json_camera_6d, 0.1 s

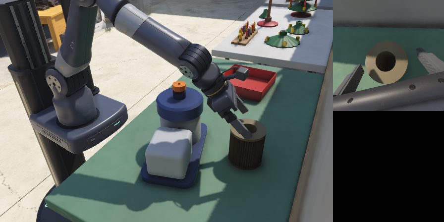R 216 28 767, 66 68 33, -16 55 -82, 110. Camera 605, -6 -83 -55
{"arm": {"position": [0.216, 0.028, 0.767], "rotation": [0.736, -0.487, -0.470, -0.157, 0.553, -0.818], "gripper": 0.110}}

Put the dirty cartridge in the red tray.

{"arm": {"position": [0.217, 0.028, 0.768], "rotation": [0.736, -0.488, -0.470, -0.156, 0.553, -0.819], "gripper": 0.110}}
